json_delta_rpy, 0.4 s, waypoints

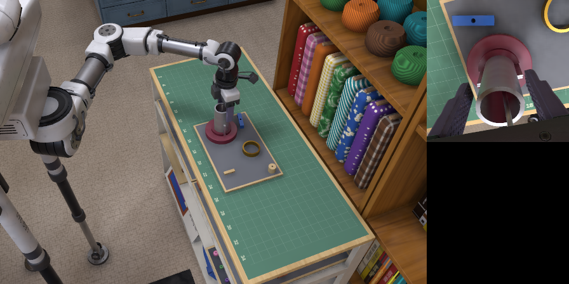R 696 236 111, -1 0 -100, 30 -96 0, 62. Camera 588 -737 1093, 5 65 -76, 100 -6 1

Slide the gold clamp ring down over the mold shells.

{"arm": {"position": {"x": 0.0, "y": 0.0, "z": 10.0}, "grip": 0.58}}
